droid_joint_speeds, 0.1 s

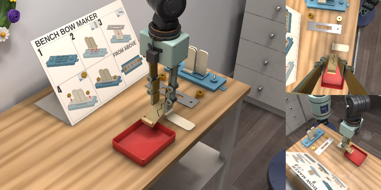R joints 12 42 95 -2 45 -28, 829 -171 108, -2 -2 -100, -30 95 -1, 41. Torso joints 121. Base. Camera 1419 653 881, -43 -68 -60, -85 53 1

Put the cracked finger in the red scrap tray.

[0.02, -0.07, 0.25, 0.75, -0.74, -0.65, 0.82, 0.000, 0.000, 0.000, 0.00]
